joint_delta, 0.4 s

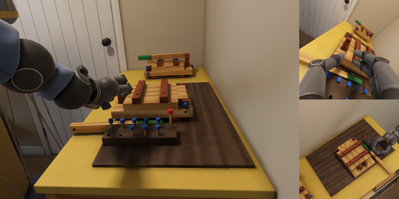R joints 48 78 -95 105 -4 33 102, 579 -353 153, 29 87 -41, 87 -6 48, 24, tips 0 -24 177, 15 23 178, -15 23 178. Torso joints 923. Base. Camera 605 -980 394, 12 91 -40, 98 -17 -8

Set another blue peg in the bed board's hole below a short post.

R353498469549850324600501t500500500i500500500m500500500 B500500500
